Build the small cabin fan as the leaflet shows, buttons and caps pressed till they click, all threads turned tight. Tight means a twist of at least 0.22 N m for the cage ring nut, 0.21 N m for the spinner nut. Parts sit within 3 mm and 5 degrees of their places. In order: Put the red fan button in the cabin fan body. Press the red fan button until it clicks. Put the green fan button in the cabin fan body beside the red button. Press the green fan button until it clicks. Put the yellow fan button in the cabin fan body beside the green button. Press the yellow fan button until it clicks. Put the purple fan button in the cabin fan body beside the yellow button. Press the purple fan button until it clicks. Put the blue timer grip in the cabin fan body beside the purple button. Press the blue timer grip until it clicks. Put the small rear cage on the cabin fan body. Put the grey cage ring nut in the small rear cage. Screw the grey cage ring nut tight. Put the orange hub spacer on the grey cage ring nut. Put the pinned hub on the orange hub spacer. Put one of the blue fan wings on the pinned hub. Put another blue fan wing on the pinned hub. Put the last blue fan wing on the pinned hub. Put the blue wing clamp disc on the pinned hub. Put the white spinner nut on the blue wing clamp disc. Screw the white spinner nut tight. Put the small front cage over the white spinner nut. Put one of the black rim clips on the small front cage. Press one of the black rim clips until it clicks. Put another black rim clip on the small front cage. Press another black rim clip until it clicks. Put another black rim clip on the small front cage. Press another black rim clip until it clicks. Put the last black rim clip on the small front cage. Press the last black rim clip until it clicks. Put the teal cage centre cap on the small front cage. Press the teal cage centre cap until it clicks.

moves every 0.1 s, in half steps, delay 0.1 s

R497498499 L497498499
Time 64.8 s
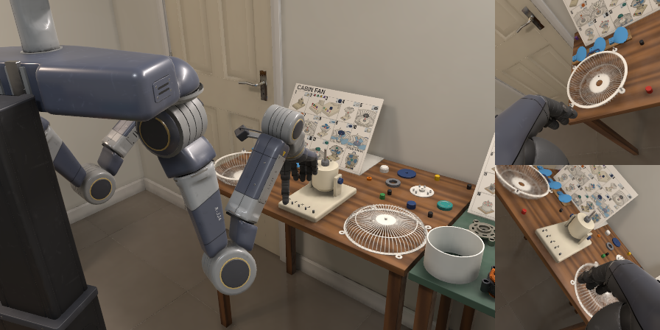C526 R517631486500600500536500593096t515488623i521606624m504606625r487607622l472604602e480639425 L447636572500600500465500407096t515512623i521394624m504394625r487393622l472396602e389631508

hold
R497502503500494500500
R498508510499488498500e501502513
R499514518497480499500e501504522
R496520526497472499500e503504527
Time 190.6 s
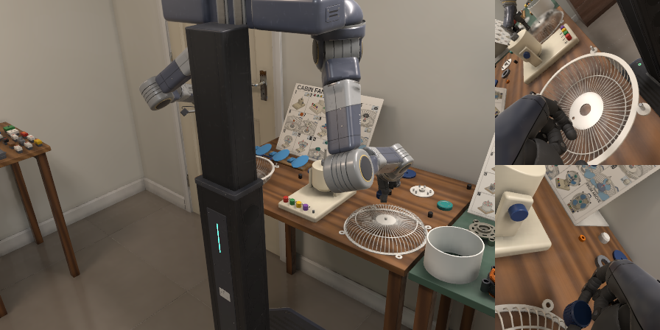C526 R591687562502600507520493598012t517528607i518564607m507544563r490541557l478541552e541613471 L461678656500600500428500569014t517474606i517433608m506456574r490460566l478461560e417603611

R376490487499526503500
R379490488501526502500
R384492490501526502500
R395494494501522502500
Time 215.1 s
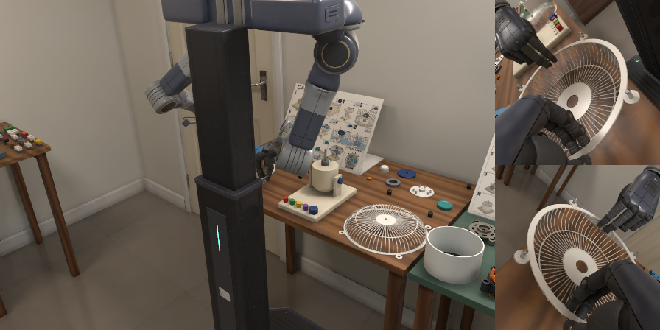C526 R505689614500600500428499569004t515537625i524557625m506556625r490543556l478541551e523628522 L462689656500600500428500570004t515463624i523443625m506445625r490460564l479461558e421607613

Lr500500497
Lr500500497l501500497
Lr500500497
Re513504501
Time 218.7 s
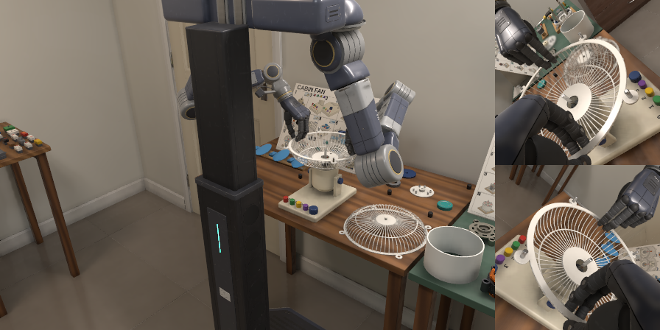C526 R578652572499600501427499568004t515537625i524556625m506556625r490543556l478541551e570622490 L533651612500600500427500568004t515463624i523443625m506445625r490457556l478458551e443618625

L497500499
R497502497 L497504499
R497508499501498497500 L497508499501500497500
R499512498 L497512499
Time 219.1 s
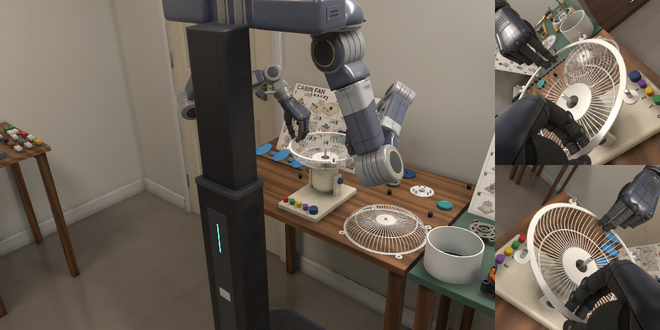C526 R578653572500600501426499568004t515537625i524556625m506556625r490543556l478541551e570622490 L533652612500600500427500568004t515463624i523443625m506445625r490457556l478458551e442618625

R499514498 L497514499502498499500
R500514500e501498493 L497514499
R500514500501500497500e508492488 L497514499
R499514498e511490486 L497512499
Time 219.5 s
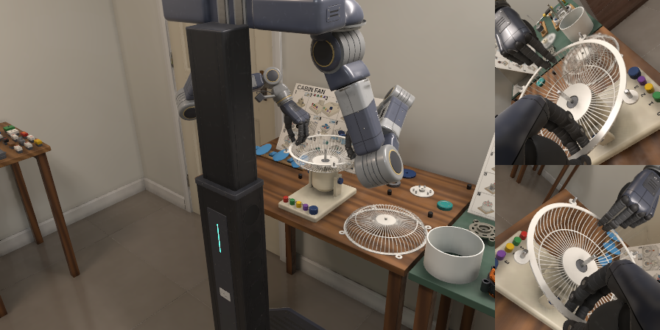C526 R578656573501600502426500567004t515537625i524556625m506556625r490543556l478541551e570622489 L533656612501600501426500568004t515463624i523443625m506445625r490457556l478458551e441618624

R498510496e512490488 L497510499
R497508499e508494492 L497508499
R499506498 L497506499
hold
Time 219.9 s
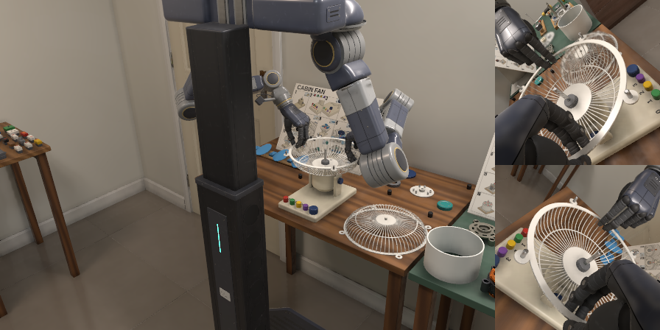C526 R578658573501600502426500567004t515537625i524556625m506556625r490543556l478541551e572620487 L533658612501600501426500568004t515463624i523443625m506445625r490457556l478458551e441618623

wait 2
R499500498t501507498i499497499m500496498 L500500500t500494498i500502499m500504498
Rt500499500i500499500m500499500 Lt500501500i500501500m500501500
Rt500498500i500501500m500502500 Lt500502500i500499500m500499500
Rt500497500i500503500m500503500 Lt500503500i500497500m500497500
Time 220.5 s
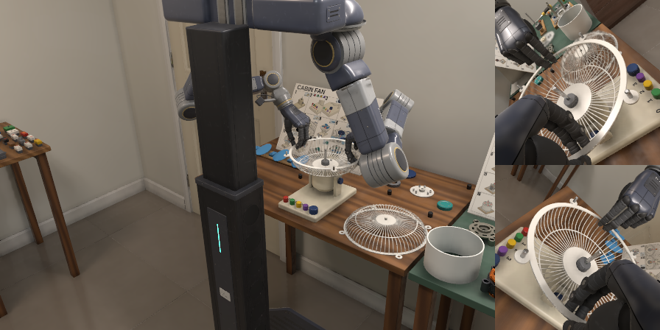C526 R578658573501600502426500567006t515536625i524557626m506557625r490543556l478541551e572620487 L533658613501600501426500568006t515464624i523442625m507444626r490457556l478458551e441618623

Rt500497500i500504500m500504500 Lt500503500i500496500m500496500
Rt500493500i500508500m500508500r500499502l500499501 Lt500507500i500492500m500489499r500501502l500501501
Rt500492500i500508500m500507500r500496504l501497503 Lt500507500r500504504l501503503
Rm500505500r500499505l501498505 Lr500501505l501502505
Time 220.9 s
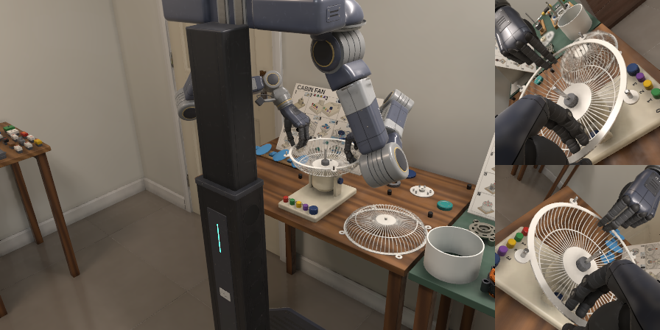C526 R578658572501600501426500567018t515530625i524564626m506564625r490542557l478541551e572620487 L533658613500600501426500568018t515470624i523436625m507436625r490458557l478459551e441618623

Ri500502500r500499503 Lr500501503l500501503
Rm500501500r500501504 Li501499501r500499504l500500502
Rr500501503l500500502 Lr500500504l500500502
Rr500501503
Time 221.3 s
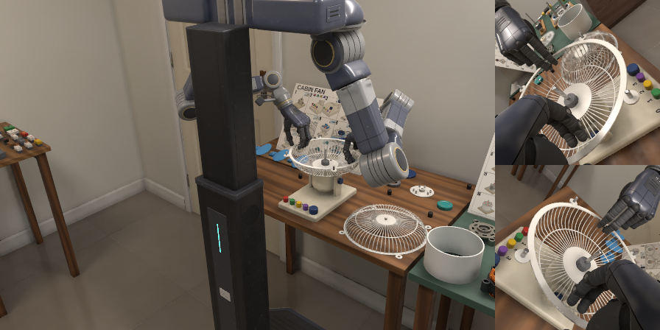C526 R578658572501600501426500567026t515526625i524567626m506567625r490541562l479539556e572620487 L533658613500600501426500568025t515473624i524433625m507432625r490459562l478461556e441618623

R497494499r500500502l500500502 L497494499l500500502
R497488499 L497488499r500500502
R499480498r500499501l500500502 L499480498r500501501l500500502
R499472498 L499472498r500501501
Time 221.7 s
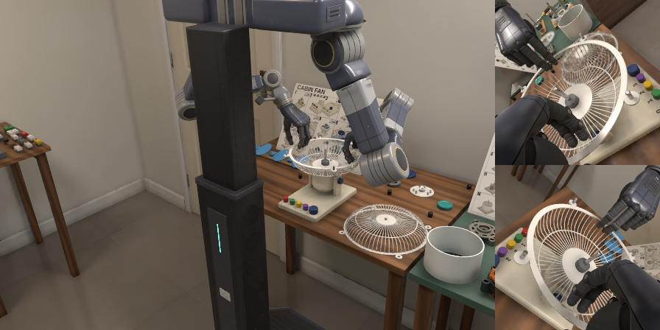C526 R578657573501600501426500567026t515526625i524567626m506567625r490541565l478539558e573620487 L533656613500600501426500568026t515473624i524433626m507432625r490459565l478461558e441618624

R497470499r500499501 L497470499l501500501
R497470499 L497470497l501500501
R497478499 L497478499
R499490498
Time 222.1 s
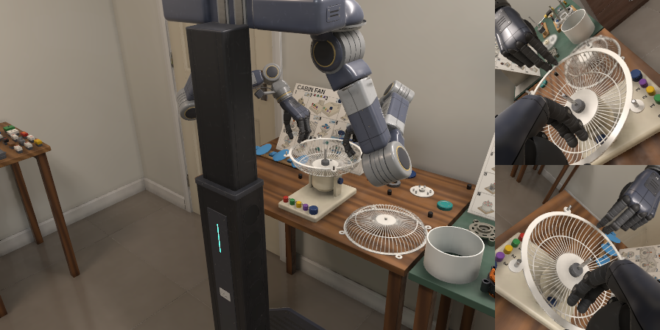C526 R578650572501600502426500567026t515526625i524567626m506567625r490540566l478539559e574620488 L533650612501600501426500568026t515473624i524433626m507432625r490460566l479461559e442619625

L499498498
hold
hold
Lt500502501i499498500m500501500
Lt500510502i498489502m499508496
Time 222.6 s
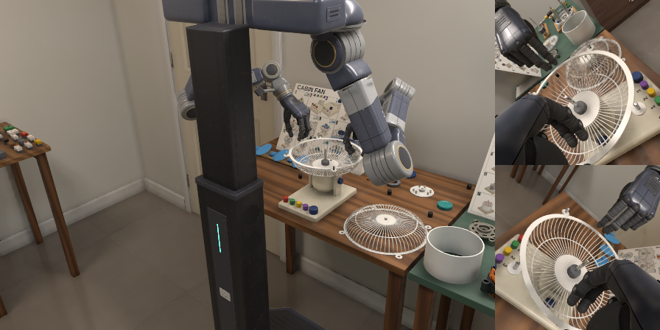C526 R578650572501600501426500567026t515526625i524567626m506567625r490540566l478539559e575620488 L533649612500600501426500568027t515475624i523431626m507433625r490460566l479461560e443619625

Lt500523502i497475501m498521478
Lt501530500i495470499m499522462
Lt501529497i494474496m499513459
Lm500504476
